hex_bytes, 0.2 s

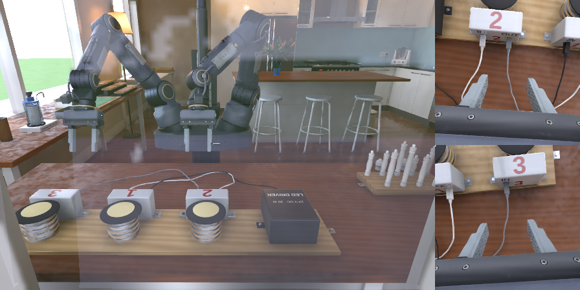R -435 310 798, 0 92 -39, -100 1 1, 60. L -64 311 796, 0 92 -39, -100 0 1, 60. Base. Camera 482, 0 35 94, 100 1 0

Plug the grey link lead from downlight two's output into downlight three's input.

done
